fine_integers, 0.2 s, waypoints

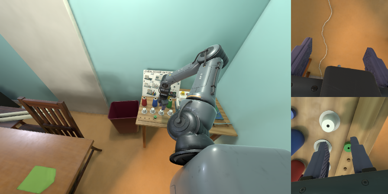R 57 -658 129, 0 0 -100, -34 94 0, 39. L 463 -7 9, 0 0 -100, 0 -100 0, 94. Base. Head -86 44. Camera 166 -82 799, 5 -72 -69, -100 -7 0
5703,-65797,12886,5460,-30907,37,3897,46330,-727,898,-31409,0,-4,9400,0,0,0,-15012,7651

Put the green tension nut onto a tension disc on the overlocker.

8483,-63865,10130,7880,-30429,16,3897,46323,-713,901,-31415,-1,1,9400,-3,5,2,-15010,7652
